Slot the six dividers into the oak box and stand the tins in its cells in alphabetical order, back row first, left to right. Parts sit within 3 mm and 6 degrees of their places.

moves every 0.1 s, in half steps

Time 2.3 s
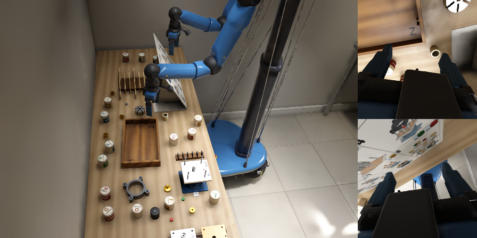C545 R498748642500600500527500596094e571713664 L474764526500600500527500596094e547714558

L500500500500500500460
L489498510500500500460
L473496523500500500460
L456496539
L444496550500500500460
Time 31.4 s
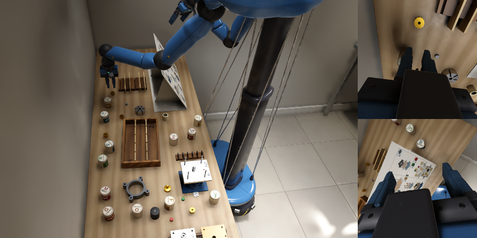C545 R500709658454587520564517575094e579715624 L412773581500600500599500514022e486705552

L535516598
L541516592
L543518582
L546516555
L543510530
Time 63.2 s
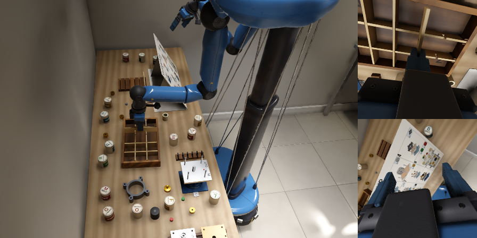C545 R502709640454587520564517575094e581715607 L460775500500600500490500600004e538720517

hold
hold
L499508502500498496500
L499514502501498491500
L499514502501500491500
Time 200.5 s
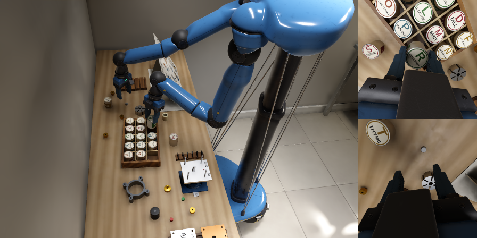C545 R432773561500600500564500577059e507687570 L473767508487598484423500563042e548730480

hold
L501520503500502500500
L501542503
L502556501500502500500
L500560500
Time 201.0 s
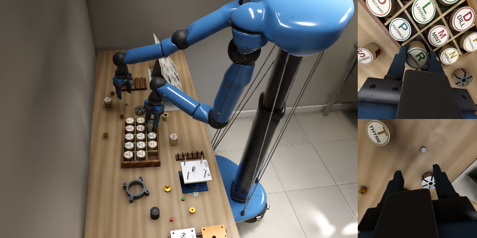C545 R432773561500600500564500577059e507687570 L473777508487598484423500564042e550730479

L500550500
L500534500
L501518498
hold
hold
L502498501
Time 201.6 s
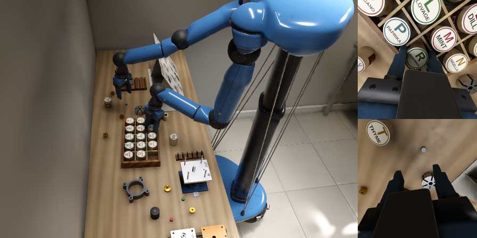C545 R432773561501600500564500577059e507687570 L473783508487598484423500564042e551730479

L502500501500500500517
L500500500
hold
L500498500
L500494500
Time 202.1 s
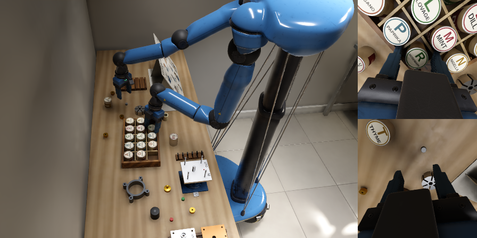C545 R432773561500600500564500577059e507687570 L473783508487598484423500564059e551730479

L500478500
L504460505
L519454529503500495500
L534458555507500493500
L545472571511500490500
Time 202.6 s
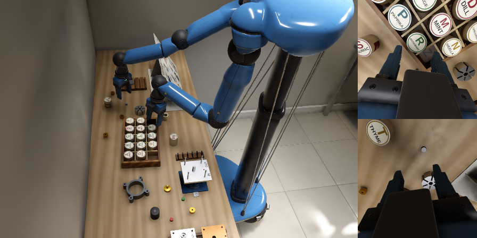C545 R432773561501600500564500577059e507687570 L477774515489599487423500564059e550730480

L551488580514500490500
L553496581514500490500
L549500576512500489500
L538500560511500490500
L525500542507500493500
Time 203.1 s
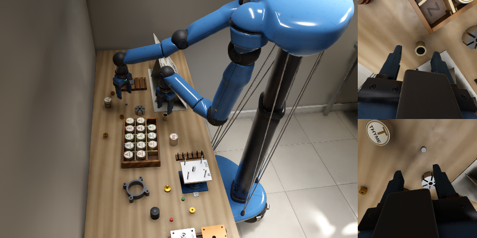C545 R432773561500600500564500577059e507687570 L490772535498600498423500564059e549729483

L514500523505500496500
hold
hold
hold
B500500502
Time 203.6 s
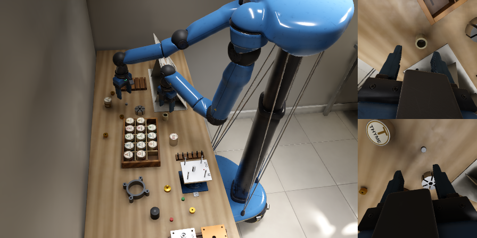C545 R432773561500600500564500577059e507687570 L491772538500600500423500564059e549729484

B500500511
B500500524
B500500537
B500500547
B500500556
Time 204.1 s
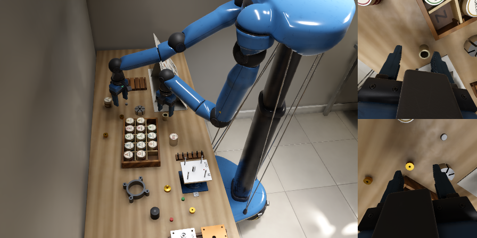C545 R429773544501600500556500583059e502687561 L490772527500600500417500556059e553729480

B500500564
B500500570
B500500573
B500500574
B500500573
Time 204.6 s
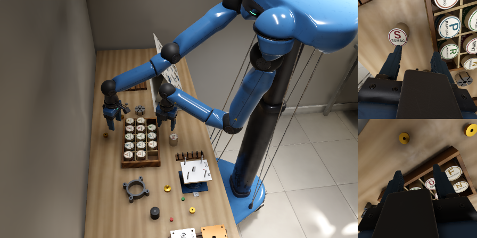C545 R429773499501600500531500595059e495687535 L493772500500600500405500531059e566729471

B500500570
B500500563
B500500555
B500500547
B500500536
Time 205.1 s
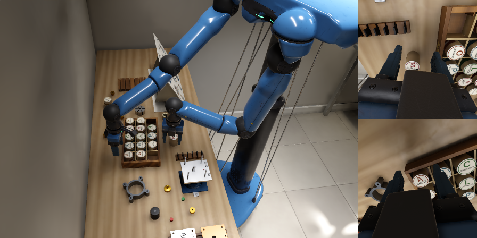C545 R439773462500600500509499600059e494687513 L501772478500600500400500509059e578729467

B500500523
B500500510
hold
hold
R494488517
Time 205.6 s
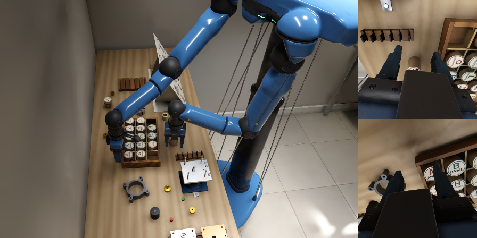C545 R441773456500600500504500600059e495687509 L503772474500600500400500504059e581729466

R488476537500498500500
R482482565500496500500
R474494585500494500500 L501500503500498500500
R471502598500494500500 L500502519500486500500
R469502601500496500500 L499504535500472500500
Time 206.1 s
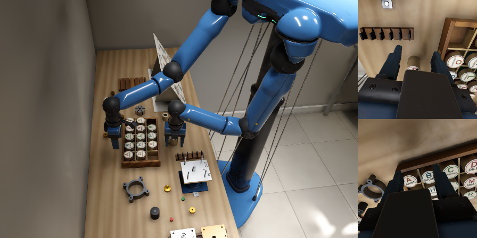C545 R435769475500600500500500600059e498703523 L503773476500600500400500500059e580729466

R469504601501494498500 L498508551500458500500
R468504598503494499500 L498510563500448500500
R468504598502494501500 L499510568500446500500
R469504597500494500500 L500508564500448500500
R466504597500496500500 L498506551500458500500
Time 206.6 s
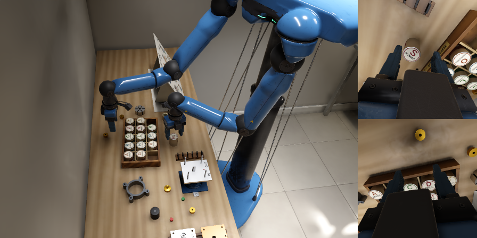C545 R426770503500600500495500600059e498709538 L502775492500600499411500455059e578729470

R463510595500496500500 L499504535502470501500
R455516590502494501500 L500502519502484501500
R451518588502494501500
R455514590500494500500
R460510593500496500500
